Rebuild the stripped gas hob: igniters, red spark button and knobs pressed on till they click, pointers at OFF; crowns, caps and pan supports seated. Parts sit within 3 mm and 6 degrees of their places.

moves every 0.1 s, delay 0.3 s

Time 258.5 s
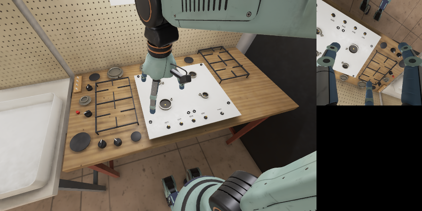C556 R502587322500600500404500473142t500418647i571541647m429541647e552507253 E485556

hold
R500502500
R500508500e500507500
R500515500e500515500
R500520499e500520500
R500523499e500520501
R500524500e500520501
R500522501e500520501
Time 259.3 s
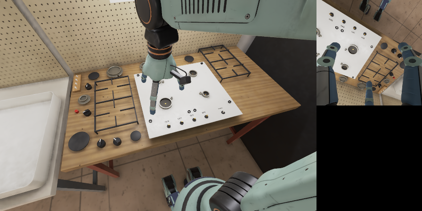C556 R502588322500600500404500473142t500418647i571541647m429541647e552507253 E485556

R500520500e500520501
R500519500e500520501
R500520500e500520501
R500521501e500520502
R500520501e500520502
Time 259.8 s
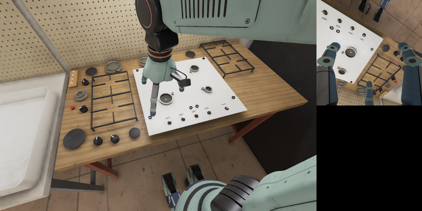C556 R502589321500600500404500473142t500418647i571541647m429541647e553507253 E485556

R500520500e501520501
R500520500e501521501
R500519500e502521501
R500515500e503521500
R500508499e503516499
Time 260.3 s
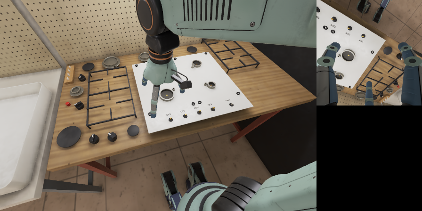C556 R503589319500600500404500473142t500418647i571541647m429541647e554506251 E485556

hold
hold
hold
hold
hold
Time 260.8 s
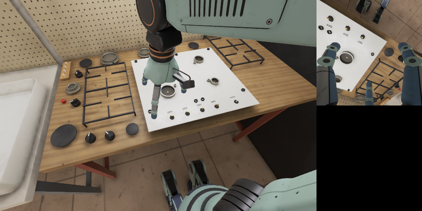C556 R503586318500600500404500473142t500418647i571541647m429541647e555507249 E485556

B501501500
B504504500
B509509501
R499501501 B514514501
B519519501
B523524501
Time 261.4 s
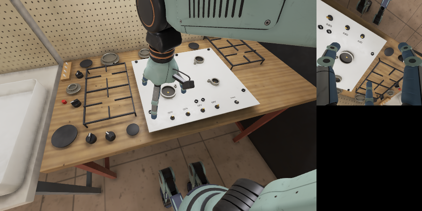C556 R503587318500600500404500473142t500418647i571541647m429541647e556507249 E485556

B526528502
B530531503
B533533503
B534535502
B535536502
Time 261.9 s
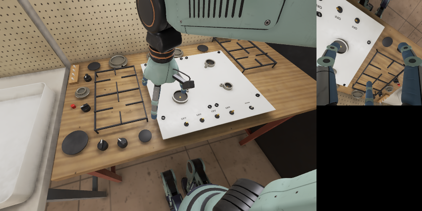C556 R503587318500600500404500473142t500418647i571541647m429541647e555507250 E485556

B536537502
B536537503
B535536503
B533534502
B531531502
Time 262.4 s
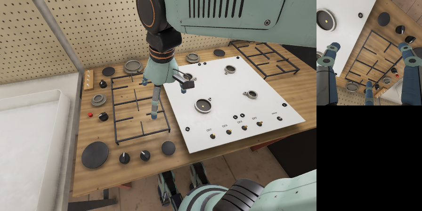C556 R503587318500600500404500473142t500418647i571541647m429541647e558507248 E485556

B528529502
B525526502
B521522501
B516517501
B512512501
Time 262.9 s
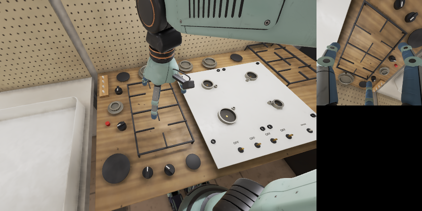C556 R504587318500600500404500473142t500418647i571541647m429541647e557507249 E485556

B507507501
hold
hold
hold
hold
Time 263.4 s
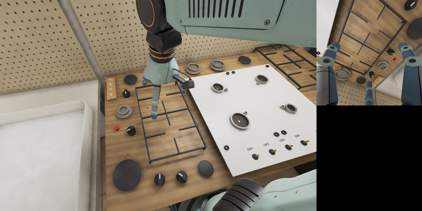C556 R504587318500600500404500473142t500418647i571541647m429541647e556507249 E485556

hold
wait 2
E497496
E491489
E489486
hold
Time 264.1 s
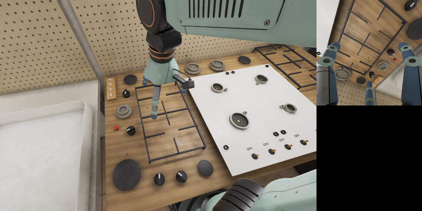C556 R503587318500600500404500473142t500418647i571541647m429541647e555507250 E485555

hold
hold
hold
hold
hold
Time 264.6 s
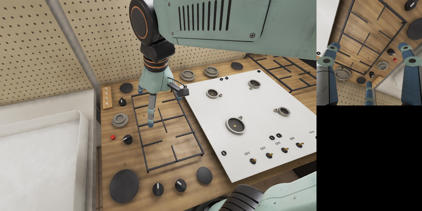C553 R500588317500600500405500469142t500418647i571541647m429541647e554508251 E483553

hold
R492504504500499500500t500511500i491495500m509495500
R482509509t500512500i490494500m510494500
R471515514500497500500t500511500i491495500m509495500
R464518517500496500500t500507499i491495499m509495499
R460519519500495500500t500506500i491495500m509495500
R459520519500495501500t500505500i491495500m509495500
R459521519500495501500t500506500i490494500m510494500
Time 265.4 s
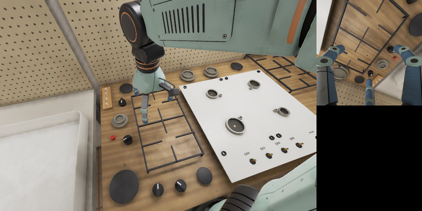C553 R489593322501600500406501466120t500432647i559534647m441534647e546510261 E483553

R459520519501495501500t500507500i490494500m510494500
R459520520501494501500t500508500i490494500m510494500
R459521520500494501500t500508500i490494500m510494500
R459521520500495501500t500508500i490494500m510494500
R459520520501495501500t500508500i490494500m510494500
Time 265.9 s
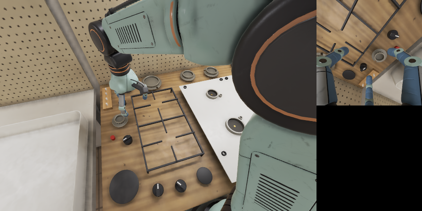C553 R466604333501600500410500456091t500442647i544526647m456526647e528519277 E483553

R460520519501495501500t500508500i489494500m511494500
R462519518501495500500t500511500i489494500m511494500
R469515515500496500500t500512500i489494500m511494500
R478511510500498501500t500512500i489494500m511494500
R489506505t500512500i495497500m505497500
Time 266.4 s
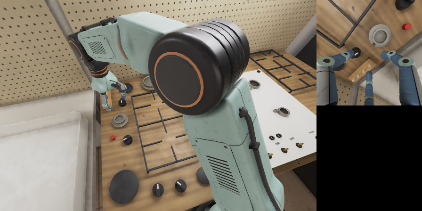C553 R444615343501600500415501448059t500455647i529517647m471517647e510535289 E483553

Rt500513500i495497500m505497500
Rt500513500i497498500m503498500
Rt500505498i491495497m509495497
R500500500t500518491i475485485m525485485
R500501501t500503499i497498498m503498498
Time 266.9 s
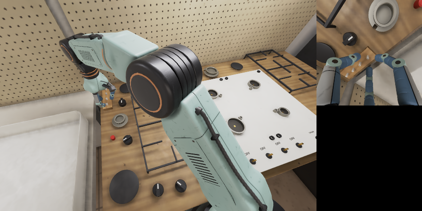C553 R438619345500600500416500446033t500472647i520512647m480512647e505541292 E483553

R499507502t500500502i502501503m498501503
R499514503t500495505i505504506m495504506
R499515503t500500502
R500512502501499500500t500504501i497499501m503499501
R500509501t500505500i496498500m504498500
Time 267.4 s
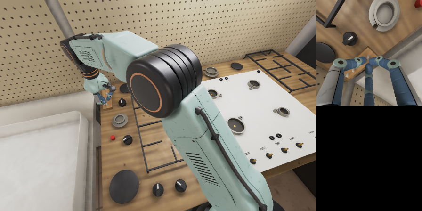C553 R438621346500600500416500446014t500481645i512506645m488506645e504542292 E483553

R500505501t500505500i496498500m504498500
R500502500t500505500i495497500m505497500
Rt500505500i498499500m502499500
Rt500505500i500500499m500500499
Rt500503498i494497497m506497497
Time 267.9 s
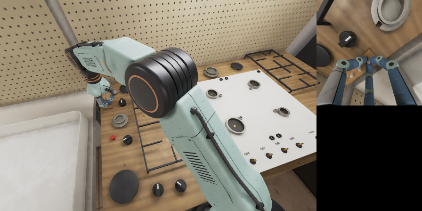C553 R438626347500600500416500445006t500487647i509505647m491505647e503543293 E483553

Rt500507496i487493493m513493493
Rt500511493i482489488m518489488
Rt500512493
R500499500
R500493500i484491489m517491489
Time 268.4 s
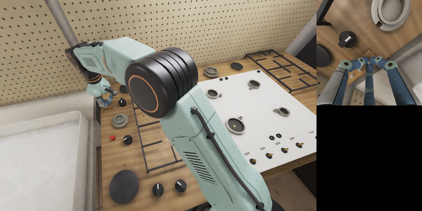C553 R438626347500600501416500445003t500489647i507504647m492504647e503543293 E483553

R501485500500501500500
R509476500500504500500
R519470499500508500500
R534474497500511500500
R546481496500513500500
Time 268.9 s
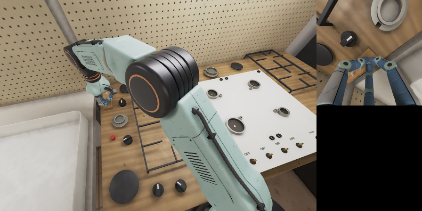C553 R439620347500600501415500448002t500489646i507504646m493504646e505540292 E483553

R552489496499514500500
R553494496499514500500
R553497496500514499500
R554498495500514499500
R553499495500514499500
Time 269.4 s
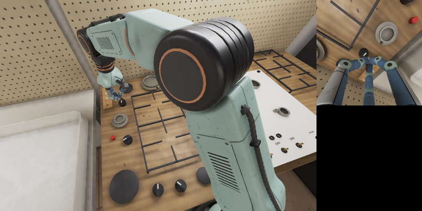C553 R460611345499600500406499467002t500489646i507504646m493504646e522525285 E483553

R553499496500514500500
R553499496499514500500
R553499496499514499500
R553499496500515499500
R553499496500514499500
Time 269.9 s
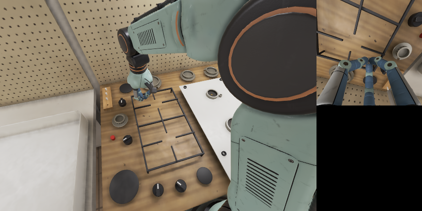C553 R489610343499600501400499493002t500489646i507504646m493504646e538516275 E483553

R553499496500514499500
R552499496500514499500
R553499496500514499500
R553499496499514499500
R553499496499514499500
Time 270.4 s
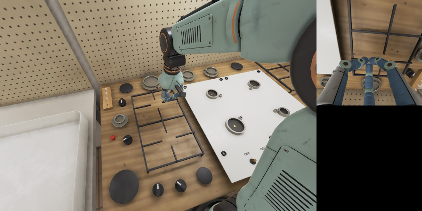C553 R521610341499600501403499523002t500489646i507504646m493504646e546511265 E483553

R553499497500514499500
R553499496500514499500
R553499497500514499500
R553499497500514499500
R553499496500514499500
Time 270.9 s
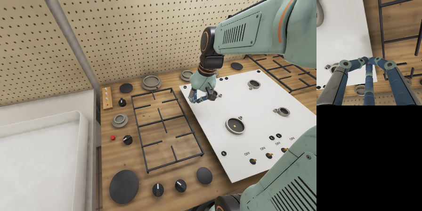C553 R550609339499600500412499548002t500489646i507504646m493504646e548510260 E483553

R553499496500514499500
R554499497500514499500
R554499497499514499500
R553499497499514499500
R554500497500514499500
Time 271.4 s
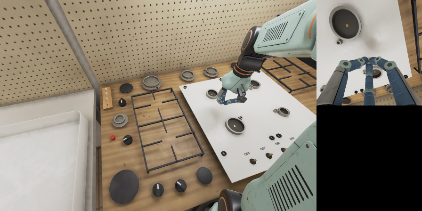C553 R576609337499600501426499567002t500489646i507504646m493504646e550510263 E483553

R554500497500514499500
R554499497500514499500
R553499497500514499500
R553499497500514499500
R551499496499514499500
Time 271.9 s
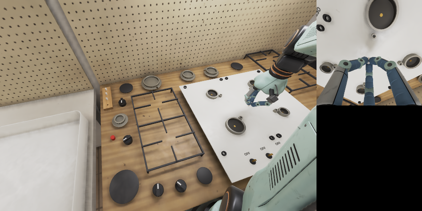C553 R606608335499600500446499584002t500489646i507504646m493504646e558513272 E483553

R542500497499511499500
R530500498500507499500
R516500499500504499500
hold
hold
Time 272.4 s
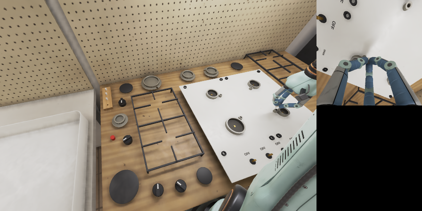C553 R632608333499600500468500595002t500489646i507504646m493504646e571517279 E483553

hold
R499506503498500499500
R499512505496500498500
R499514504
R500511501
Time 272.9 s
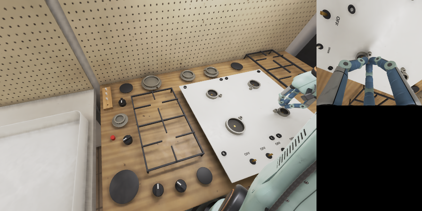C553 R634608333500600499470501595002t500489646i507504646m493504646e572518280 E483553

R500510499
R500508500
R500504500
R500501500
hold
